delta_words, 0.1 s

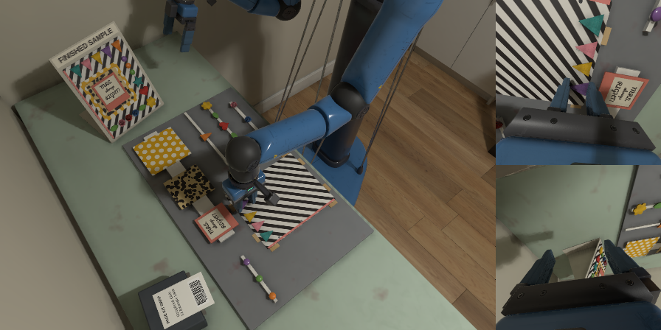R -225 738 934, -30 93 -22, 59 0 -81, 94. L -12 852 427, 0 100 0, -80 0 -60, 33. Base. Camera 1692, 0 84 54, 100 0 0

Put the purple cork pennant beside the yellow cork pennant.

R right 0 L right 1 down 10 away 1 close 6 B500500500
